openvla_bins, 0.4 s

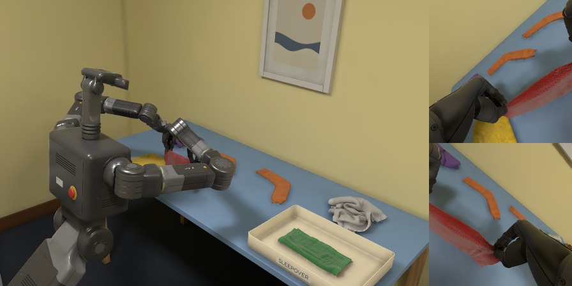R -82 92 1808, -3 92 40, 75 -24 62, 0, tips 15 35 124, 21 50 126, 5 49 126, -13 47 122, -27 49 109. L -216 26 1950, -4 92 40, -75 24 -62, 1, tips 15 -36 125, 21 -53 126, 3 -52 126, -13 -47 122, -28 -49 109. Base. Camera 1721, 3 -92 -40

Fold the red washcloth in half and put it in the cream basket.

134 106 113 128 124 126 0 128 128 128 128 128 128 128 128 128 128 128 128 128 128 128 131 108 110 128 124 126 0 128 128 128 128 128 128 128 128 128 128 128 128 128 128 128 128 128 128
